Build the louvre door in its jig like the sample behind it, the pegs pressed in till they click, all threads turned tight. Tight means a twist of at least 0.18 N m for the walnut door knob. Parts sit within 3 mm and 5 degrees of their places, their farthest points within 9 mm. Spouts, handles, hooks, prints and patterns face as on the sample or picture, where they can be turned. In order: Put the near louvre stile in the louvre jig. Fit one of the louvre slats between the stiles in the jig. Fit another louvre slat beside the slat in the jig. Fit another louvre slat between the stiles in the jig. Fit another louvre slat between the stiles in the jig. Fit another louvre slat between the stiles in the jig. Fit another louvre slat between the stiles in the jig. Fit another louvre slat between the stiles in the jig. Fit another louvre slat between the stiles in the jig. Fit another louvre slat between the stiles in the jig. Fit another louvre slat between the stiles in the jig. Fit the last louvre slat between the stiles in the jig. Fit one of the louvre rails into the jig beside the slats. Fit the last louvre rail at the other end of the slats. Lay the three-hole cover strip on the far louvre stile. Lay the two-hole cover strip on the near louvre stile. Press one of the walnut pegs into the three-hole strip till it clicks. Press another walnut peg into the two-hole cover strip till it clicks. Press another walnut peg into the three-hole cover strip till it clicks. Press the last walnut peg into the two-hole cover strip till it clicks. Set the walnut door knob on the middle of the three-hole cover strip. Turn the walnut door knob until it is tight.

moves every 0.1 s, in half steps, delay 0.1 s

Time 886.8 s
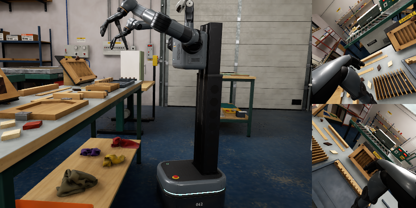C509 R429470774501600500402501480096t517487622i529606624m506607625r482607621e532420823 L432455669501600500598499521096t517513622i529394623m506393625r482393621e506443607

hold
L506506490500502500500
L517514475500504500500
L532526453500508500500
L545536432500510500500
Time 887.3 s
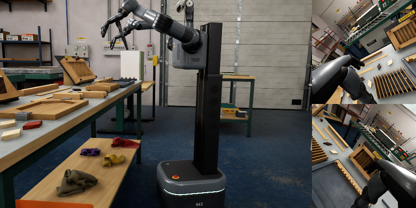C509 R428470774501600500402501480096t517487622i529606624m506607625r482607621e532420823 L434457666500600500598499518096t517513622i529394623m506393625r482393621e509444604

L553542420500512500500
L556544417500514500500
L558546418501514498500
L556546417501514498500e634484464
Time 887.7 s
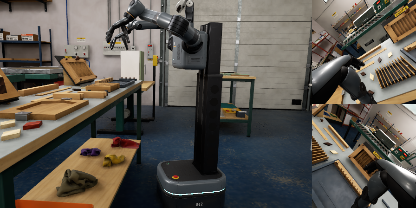C509 R429470774501600500402501480096t517487622i529606624m506607625r482607621e532420823 L446466648500600500600500509096t517513622i529394623m506393625r482393621e528449591

L556546417500514500500e646462482
L556546417500512500500e647438506
L558546416498512499500
L556544417498514499500
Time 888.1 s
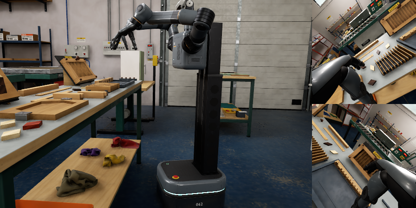C509 R429470774501600500402501480096t517487622i529606624m506607625r482607621e532420823 L458476630500600500600500498096t517513622i529394623m506393625r482393621e559441587

L556546417500514500500
L555544414500512500500
L556546413500512500500
L555546414500514500500
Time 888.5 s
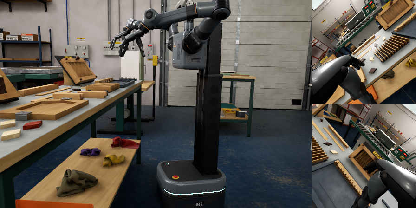C509 R429470774501600500402501480096t517487622i529606624m506607625r482607621e532420823 L471486612500600500599500488096t517513622i529394623m506393625r482393621e582426598

L555546414500514500500
L556546417498514499500
L554544421498514499500
L552544422499514497500
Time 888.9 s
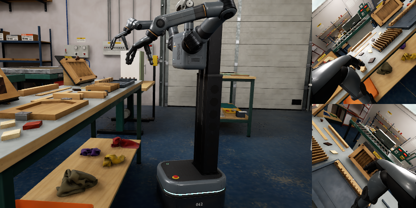C509 R429470774501600500402501480096t517487622i529606624m506607625r482607621e532420823 L483497594500600500598501478096t517513622i529394623m506393625r482393621e590425603

L546538430499512497500
L539532442498510499500
L528522459498508499500
L518514473
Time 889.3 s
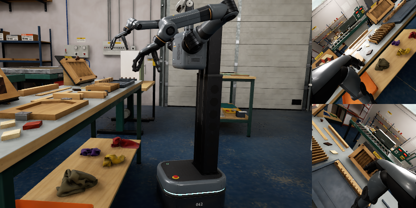C509 R429470774501600500402501480096t517487622i529606624m506607625r482607621e532420823 L492504580500600500595500470096t517513622i529394623m506393625r482393621e592427602

L511508485500502500500
L504504495
hold
hold
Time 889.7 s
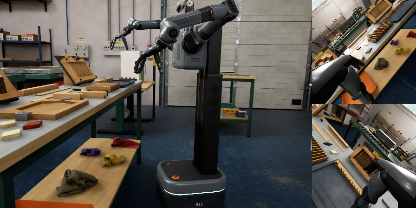C509 R429470774501600500402501480096t517487622i529606624m506607625r482607621e532420823 L494506577500600500595500469096t517513622i529394623m506393625r482393621e592428602

B500500501
B503500508
B509500521
R497500497 L499500497 B515500537
L498502495 B519501551
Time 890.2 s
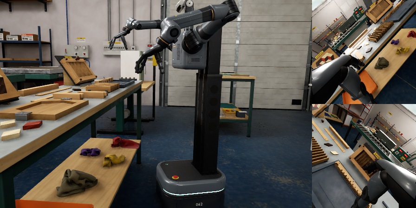C509 R426470771500600500403500477096t517487622i529606624m506607625r482607621e528420822 L496505575500600500596500471096t517513622i529394623m506393625r482393621e593428602

B523501561
R500500496 L502502496 B527502568
B529502572
B530502575
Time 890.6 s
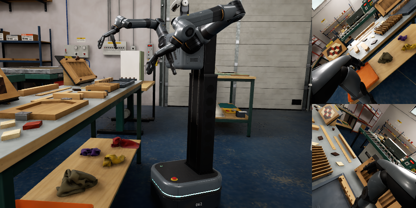C509 R409470742501600500408501461096t517487622i529606624m506607625r482607621e500420811 L512506562500600500599500488096t517513622i529394623m506393625r482393621e602428605

L500500500 B530502573
B528502570
L502500501 B525502563
B522502555
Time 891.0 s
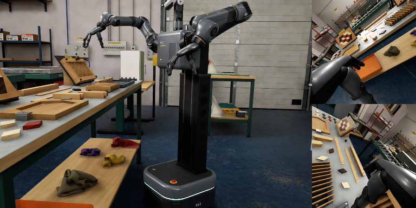C509 R394471702501600501419501441096t517487622i529606623m506607625r482607621e468420789 L535506549500600500599500510096t517513622i529394623m506393625r482393621e614428612

B518501543
B512501529
R500498504 L497498501 B507501516
R501498509 L497498503
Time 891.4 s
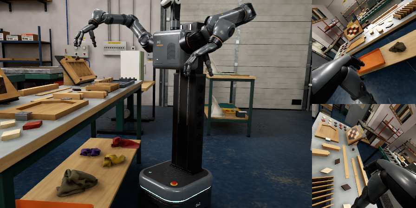C509 R390470676501600501428501431096t517487622i529606623m506607625r482607621e451420773 L550506544500600500597500524096t517513622i529394623m506393625r482393621e620428618

R501498507
hold
hold
hold
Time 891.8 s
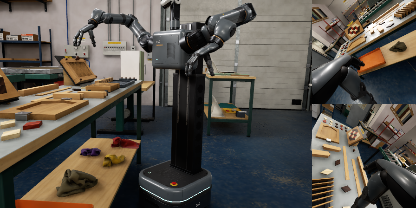C509 R390470675500600501428501430096t517487622i529606623m506607625r482607621e451420772 L551506544500600500597500525096t517513622i529394623m506393625r482393621e620428617

hold
R497498501
R489490500497502501500
R476482496494504504500e486516503
